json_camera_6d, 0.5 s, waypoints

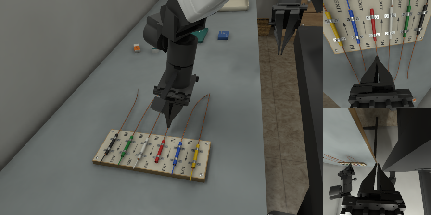R 330 -158 692, -22 97 -11, 90 16 -40, 4. L 18 36 579, -7 74 67, -96 -22 15, 0. Camera 1214, -10 -78 -61
{"right": {"position": [0.330, -0.158, 0.692], "rotation": [0.367, 0.192, 0.910, 0.903, 0.161, -0.398], "gripper": 0.004}, "left": {"position": [0.018, 0.036, 0.579], "rotation": [-0.261, 0.634, -0.728, -0.963, -0.224, 0.150], "gripper": 0.000}}

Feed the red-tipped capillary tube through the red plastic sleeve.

{"right": {"position": [0.330, -0.159, 0.691], "rotation": [0.365, 0.190, 0.912, 0.905, 0.159, -0.395], "gripper": 0.004}, "left": {"position": [0.010, 0.055, 0.557], "rotation": [-0.261, 0.634, -0.727, -0.963, -0.224, 0.150], "gripper": 0.000}}
